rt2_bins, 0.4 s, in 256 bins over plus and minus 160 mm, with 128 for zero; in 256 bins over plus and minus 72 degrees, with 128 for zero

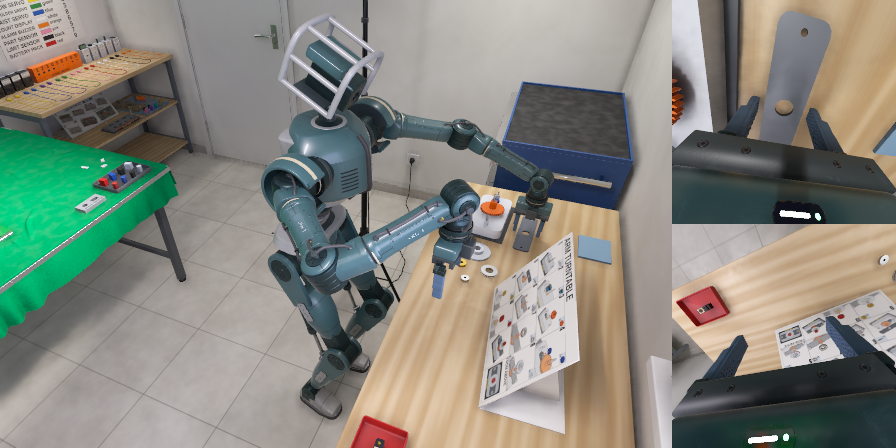R 487 -252 316, 0 0 -100, 0 100 0, 110. L 576 404 18, -1 0 -100, 100 4 -1, 67. Base. Camera 669 -992 1037, -42 67 -61, 86 51 -3

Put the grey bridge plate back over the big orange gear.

0 128 128 128 128 128 128 0 128 128 124 128 128 128 100 128 128 128
